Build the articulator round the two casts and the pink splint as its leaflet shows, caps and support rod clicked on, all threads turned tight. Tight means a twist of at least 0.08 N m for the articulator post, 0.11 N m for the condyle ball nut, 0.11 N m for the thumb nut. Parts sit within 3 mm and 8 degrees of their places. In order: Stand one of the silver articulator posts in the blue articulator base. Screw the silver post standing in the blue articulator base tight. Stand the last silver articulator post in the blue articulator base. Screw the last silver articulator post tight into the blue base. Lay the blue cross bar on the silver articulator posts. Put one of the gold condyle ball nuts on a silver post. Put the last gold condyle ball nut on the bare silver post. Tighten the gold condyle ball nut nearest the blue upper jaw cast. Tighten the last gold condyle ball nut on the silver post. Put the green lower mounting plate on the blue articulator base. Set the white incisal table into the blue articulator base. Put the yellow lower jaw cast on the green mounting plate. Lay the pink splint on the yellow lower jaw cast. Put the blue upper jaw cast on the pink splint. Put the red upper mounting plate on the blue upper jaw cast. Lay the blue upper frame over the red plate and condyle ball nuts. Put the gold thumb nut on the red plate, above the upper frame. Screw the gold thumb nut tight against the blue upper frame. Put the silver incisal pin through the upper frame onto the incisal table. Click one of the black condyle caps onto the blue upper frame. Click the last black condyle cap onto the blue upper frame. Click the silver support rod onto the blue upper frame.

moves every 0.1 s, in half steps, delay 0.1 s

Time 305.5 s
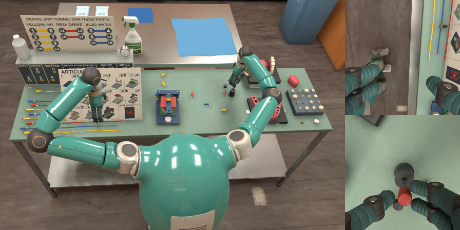C554 R621822543500600500422500437013t500484645i512514647m488515647e643770472 L444773445500600500496500600053t500536645i512466647m488465647e401744390

Rt500502500i500499500m500499500
Rt500505498i500496499m500496499
Rt500508497i500494498m500494498
Rt500508496i500494497m500494497
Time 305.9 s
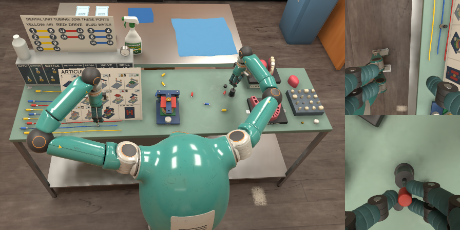C554 R621822543500600500422500437008t500487645i512512647m488513647e643770472 L444773445500600500496500600053t500536645i512466647m488465647e401744390

R500498500t500508497i500494498m500493497
R500484500
R500468500
R498450501
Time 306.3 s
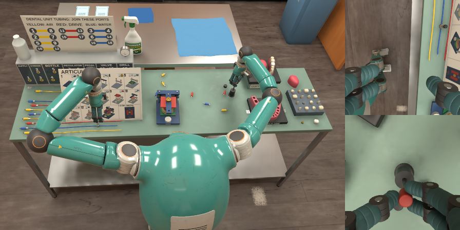C554 R621820543500600500422500437005t500489645i512510646m488512646e643768472 L444773445500600500496500600053t500536645i512466647m488465647e401744390

R494438497
R470426485500498500500
R442426471
R417450455500496500500
